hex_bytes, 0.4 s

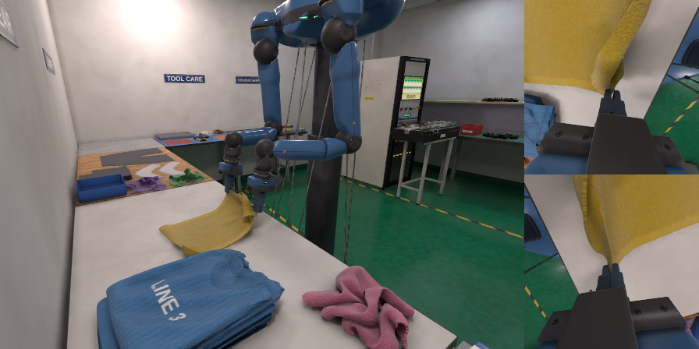R -152 412 1115, -13 99 -8, -83 -15 -54, 5. L -18 413 911, -13 99 -8, 83 15 54, 4. Base. Camera 1278, 0 29 96, 100 1 0

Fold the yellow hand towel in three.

7FE5807BA896805800F6F7FCA7F7C67767EB802F57800800800
